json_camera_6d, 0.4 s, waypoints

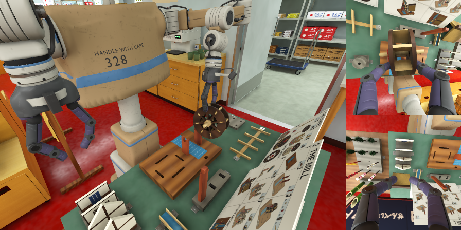R -202 67 343, 4 83 55, 69 -42 58, 26, tips 0 -22 146, 0 21 146. L 139 -30 650, -4 97 26, -56 19 -81, 45, tips 0 31 146, 0 -31 146. Base. Camera 597, -4 -83 -55
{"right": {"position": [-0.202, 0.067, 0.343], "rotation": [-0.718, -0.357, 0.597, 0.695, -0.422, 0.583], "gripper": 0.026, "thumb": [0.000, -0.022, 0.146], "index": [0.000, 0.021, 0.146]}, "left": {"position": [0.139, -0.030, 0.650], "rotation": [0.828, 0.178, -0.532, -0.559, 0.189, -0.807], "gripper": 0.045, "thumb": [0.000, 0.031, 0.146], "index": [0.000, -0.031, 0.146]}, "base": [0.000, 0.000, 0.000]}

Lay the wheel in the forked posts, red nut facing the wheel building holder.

{"right": {"position": [-0.203, 0.068, 0.343], "rotation": [-0.718, -0.357, 0.597, 0.694, -0.424, 0.582], "gripper": 0.026, "thumb": [0.000, -0.022, 0.146], "index": [0.000, 0.021, 0.146]}, "left": {"position": [0.081, -0.042, 0.658], "rotation": [0.699, 0.362, -0.617, -0.713, 0.279, -0.643], "gripper": 0.031, "thumb": [0.000, 0.015, 0.142], "index": [0.000, -0.008, 0.139]}, "base": [0.000, 0.000, 0.000]}
